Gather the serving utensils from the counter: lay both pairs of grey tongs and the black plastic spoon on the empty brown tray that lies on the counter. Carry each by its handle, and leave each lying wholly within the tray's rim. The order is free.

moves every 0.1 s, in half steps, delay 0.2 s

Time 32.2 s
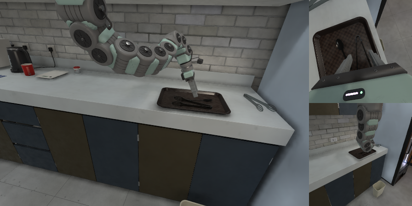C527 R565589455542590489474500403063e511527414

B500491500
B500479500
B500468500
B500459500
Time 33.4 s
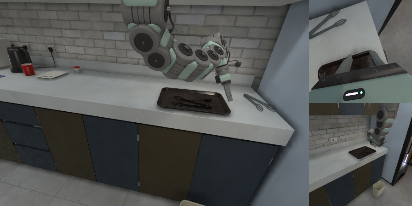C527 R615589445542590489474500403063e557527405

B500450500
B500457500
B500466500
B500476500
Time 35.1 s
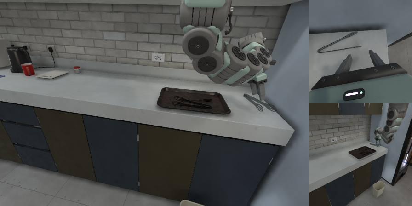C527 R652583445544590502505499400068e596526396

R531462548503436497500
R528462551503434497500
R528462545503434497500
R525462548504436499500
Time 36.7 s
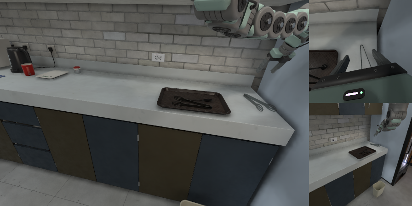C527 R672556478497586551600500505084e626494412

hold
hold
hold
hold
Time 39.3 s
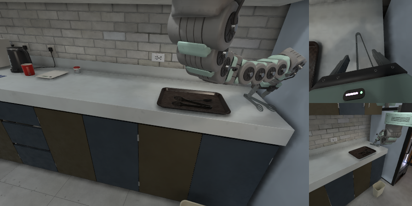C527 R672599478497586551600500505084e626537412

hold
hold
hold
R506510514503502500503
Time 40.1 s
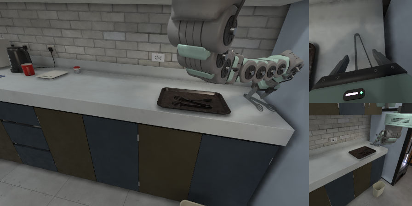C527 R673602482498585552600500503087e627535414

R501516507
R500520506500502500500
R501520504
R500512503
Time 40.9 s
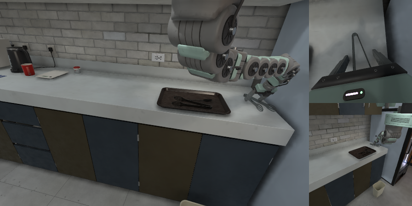C527 R674608484499585553600500502087e628535416

hold
R501500501
R501498501
hold
R501500499
hold
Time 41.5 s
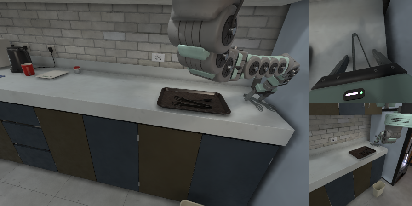C527 R674608484499585553600500502087e628534416

hold
R499500499500500500460
R500500500500500500460
R500500500500500500460
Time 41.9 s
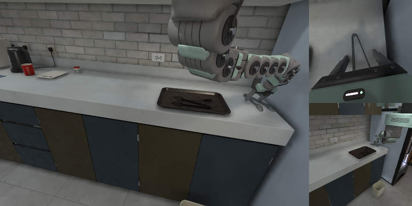C527 R674608484499585553600500502087e628534416

hold
R499502499500500500460
R500502500500500500460
R501500501500500500460
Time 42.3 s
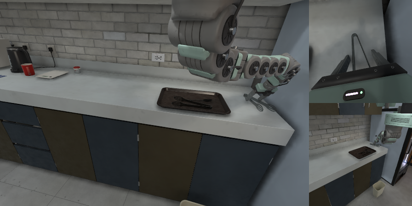C527 R674607484499585553600500502074e628534416

R501498501500500500460
R500500500500500500490
R499500499500500500490
R499500499500500500490
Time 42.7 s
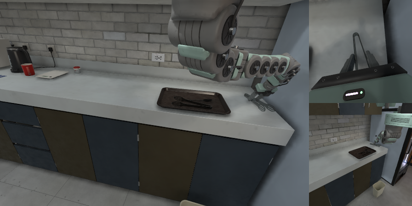C527 R674607484499585553600500502039e629533416

R500500500500500500490
R501500501500500500490
R501498501500500500490
R500500500500500500490
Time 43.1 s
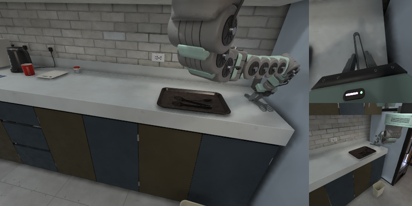C527 R674608484499585553600500502030e628534416

R499500499500500500490
R500500500500500500490
R500500500500500500490
R500500500500500500490
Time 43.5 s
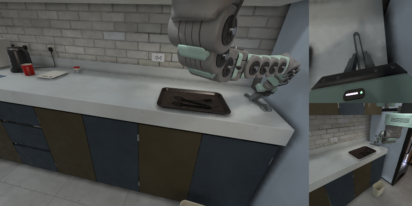C527 R674608484499585553600500502026e628534416

R500500500500500500490
R500488500500500500490
R501466496
R500444494
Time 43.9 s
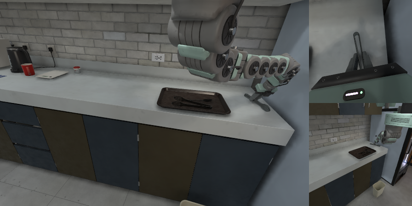C527 R674608484499585553600500502020e628534416

R499426493
R500426494
R499442493
R499462496
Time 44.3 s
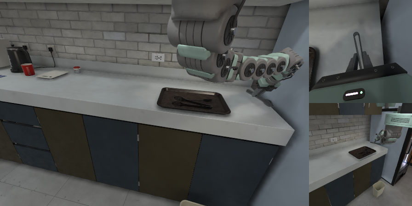C527 R674596483500585553600499501020e627532415

R499484499
hold
hold
R500498500 B500503500
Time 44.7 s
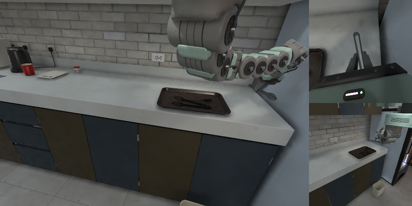C527 R674588482499585553600500502020e627528415

B498510500
B496521500
B495531500
B494540500
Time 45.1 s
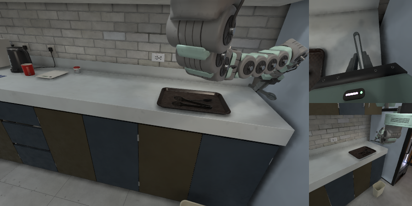C527 R672587482499585553600500502020e625527415

B492548500
B490555500
B490560499
B490562499
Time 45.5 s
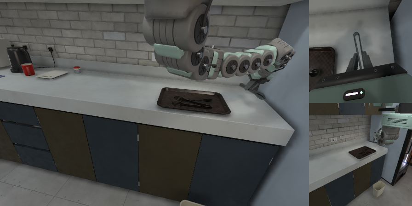C527 R655587483499585553600500502020e608527416

B489563500
B489563500
B490561500
B490557500
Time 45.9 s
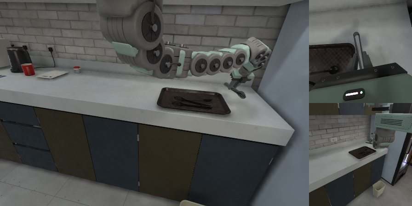C527 R627587483499585553600500501020e580527416

B491551500
B493543500
B494535500
B496526500
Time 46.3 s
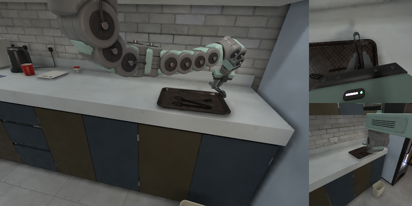C527 R600588484499585553600500501020e554528417

B497516500
hold
hold
hold
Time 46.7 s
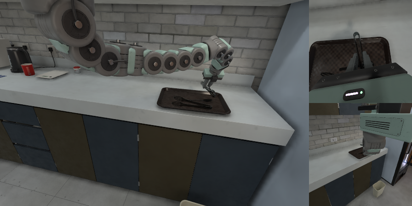C527 R588588485499585553600500501020e541528418

hold
hold
R500500500500502500500
R496500504500512500500
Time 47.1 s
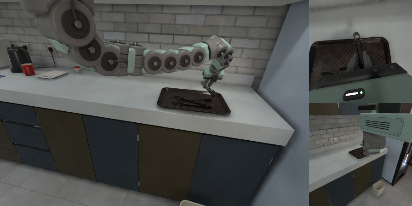C527 R588588485499585553600500501020e541527418

R489502506500524500500
R480506508500538500500
R479502510500548500500
R474502514500550500500
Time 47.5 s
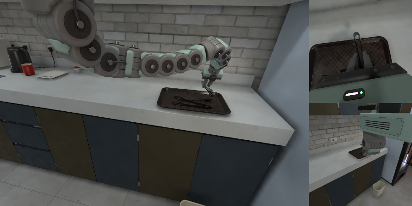C527 R587588485504585553600500493020e538532418

R474502514500552500500
R474502511500552500500
R474504511500552500500
R477504511500552500500
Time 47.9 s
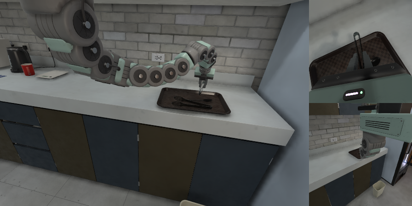C527 R583588487523585548591500457020e525542419

R477502508500552500500
R477504508500552500500
R476506507499554499500
R474510508499554499500
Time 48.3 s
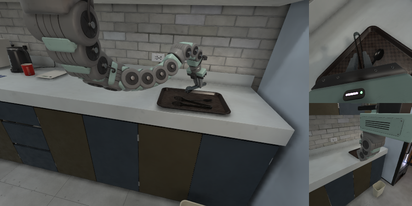C527 R578588490539585537568500427020e514544424

R474512508500552500500
R476516507499552501500
R475522505497554500500
R472534505497552500500
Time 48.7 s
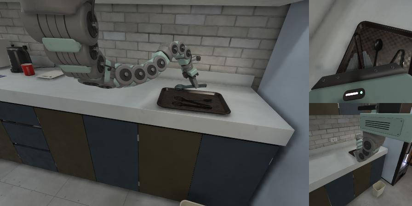C527 R573590491550584520535501406020e501543437

R476546504497546500500
R489548503499530499500
R497546503500514500500
R501542496
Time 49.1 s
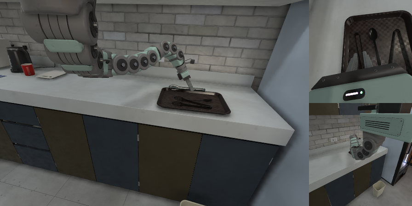C527 R568598492553585499498500400020e490538454

R503530500
R503516500
hold
hold
